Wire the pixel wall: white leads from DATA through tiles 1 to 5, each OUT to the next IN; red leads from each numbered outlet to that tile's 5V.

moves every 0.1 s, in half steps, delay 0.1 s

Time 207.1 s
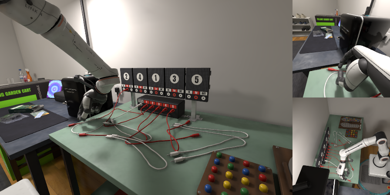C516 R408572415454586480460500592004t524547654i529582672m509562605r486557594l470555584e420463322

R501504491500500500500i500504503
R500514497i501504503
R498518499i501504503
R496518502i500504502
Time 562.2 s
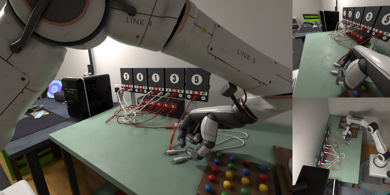C516 R521574343448585488478500598004t524548655i525585657m509561606r486558593l470555585e469483304

R472516480501494498500
R477520484501494498500
R487520491
R496518492
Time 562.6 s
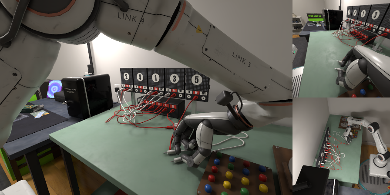C516 R517577340449585487475500597004t524548655i525585657m509561606r486558593l470555585e467481303

R498514489
R499510487
R498510489
R497508493
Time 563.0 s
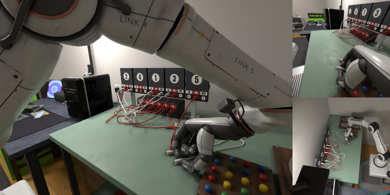C516 R517580337449585487474499597004t524548655i525585656m509561606r486558593l470555585e468482302

R496506499
hold
Rt500499501
hold
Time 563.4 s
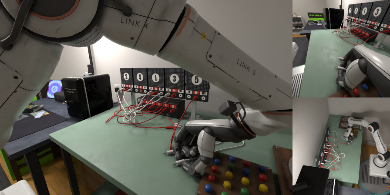C516 R517580337449585486474500597003t524549654i525585657m509561606r486558593l470555585e468482302

hold
Rt500504500i501495500
hold
hold
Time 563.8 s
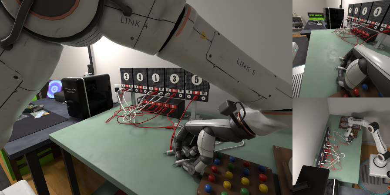C516 R517580337449585486474500597002t525549654i525584657m509561606r486558593l470555585e468482302

R497504500t499503500i500495500
Rt499500500i500498499m499500499
Rt500503498i501496497m500500496r500500497l500501497
Rt500506497i501494496m500499495r500500496l501500496
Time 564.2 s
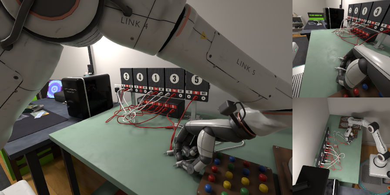C516 R517580337449585486474500597000t525552654i526580657m509561606r486558593l470555585e468482302

Rm500500495r500500496l501501496
Rt500507498i501494498m500500495r500500496l501501496
Ri501494498m500500495r500500496l501501496
Rm500500496r500501496
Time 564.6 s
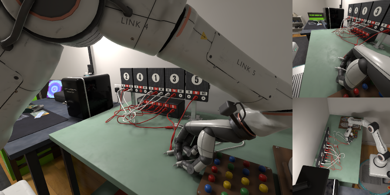C516 R517581337449585486474500597000t526552653i526579655m509561600r486557589l470556581e469482302

Rt500507497i501493497m500500496r499501496l500501497
Rm500500496r499501496l500501497
R494502501m500500496r499501496l500501497
R494498501m500501496r500501497l500501497
